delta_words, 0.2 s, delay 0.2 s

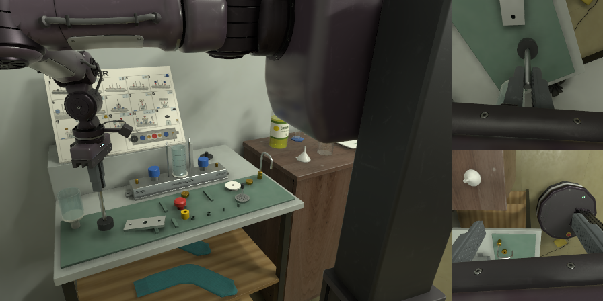R 426 168 1002, 0 100 -1, 55 -1 -84, 110. L -316 373 663, 0 100 0, -5 0 -100, 9. Camera 531, 0 39 92, 100 -1 0

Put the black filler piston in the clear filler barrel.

R right 1 away 1 tipaway 0 L right 36 up 53 away 69 tipaway 0 close 4
